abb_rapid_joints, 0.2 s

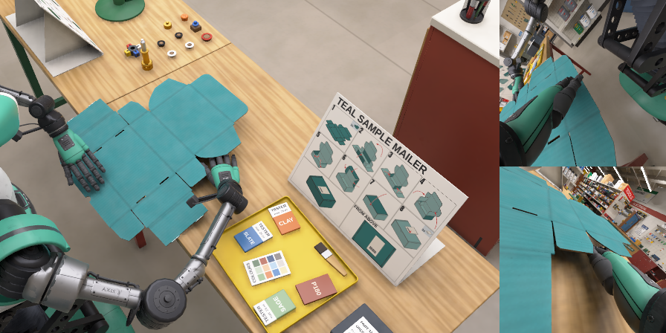R joints 65 43 -60 79 103 -46 -51, 618 -113 785, 13 27 -95, 43 85 30, 28, tips 55 104 74, 26 141 101, 4 153 102, -18 145 97, -39 120 88. L joints 61 92 -74 140 99 -43 -59, 320 185 790, 14 -1 -99, 2 100 -1, 29, tips 55 -104 75, 27 -143 97, 4 -153 102, -18 -145 97, -39 -121 88. Torso joints 180. Base. Camera 126 -884 2048, 38 48 -79, 79 -61 0
T_ROB_R: MoveAbsJ [64.9,42.8,-60.0,79.1,103.2,-45.6,-50.5], vmax, fine, tool0;
T_ROB_R: g_MoveTo 27.8;
T_ROB_R: Set_thumb [55.5,104.0,74.4];
T_ROB_R: Set_index [26.3,140.7,100.5];
T_ROB_R: Set_middle [4.2,152.9,102.1];
T_ROB_R: Set_ring [-17.8,145.1,97.1];
T_ROB_R: Set_little [-39.5,120.5,88.3];
T_ROB_L: MoveAbsJ [61.2,91.9,-73.6,139.6,99.0,-42.7,-58.5], vmax, fine, tool0;
T_ROB_L: g_MoveTo 28.9;
T_ROB_L: Set_thumb [55.1,-104.1,74.5];
T_ROB_L: Set_index [26.6,-143.3,96.8];
T_ROB_L: Set_middle [4.4,-152.7,102.5];
T_ROB_L: Set_ring [-17.9,-145.1,97.4];
T_ROB_L: Set_little [-39.2,-121.1,87.7];
Set_torso [180.4];
Set_base [0.0,0.0,0.0];

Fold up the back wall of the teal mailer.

T_ROB_R: MoveAbsJ [64.8,42.8,-59.9,79.0,103.2,-45.4,-50.7], vmax, fine, tool0;
T_ROB_R: g_MoveTo 27.1;
T_ROB_R: Set_thumb [55.1,103.7,74.4];
T_ROB_R: Set_index [26.3,143.7,96.5];
T_ROB_R: Set_middle [4.2,153.1,102.0];
T_ROB_R: Set_ring [-18.1,145.0,97.0];
T_ROB_R: Set_little [-40.1,122.4,85.6];
T_ROB_L: MoveAbsJ [61.5,91.9,-73.2,139.5,99.7,-43.3,-57.8], vmax, fine, tool0;
T_ROB_L: g_MoveTo 28.8;
T_ROB_L: Set_thumb [55.1,-104.4,74.6];
T_ROB_L: Set_index [26.7,-143.1,96.4];
T_ROB_L: Set_middle [4.4,-152.2,103.1];
T_ROB_L: Set_ring [-17.1,-144.5,98.1];
T_ROB_L: Set_little [-39.7,-123.3,84.4];
Set_base [0.0,0.1,0.0];
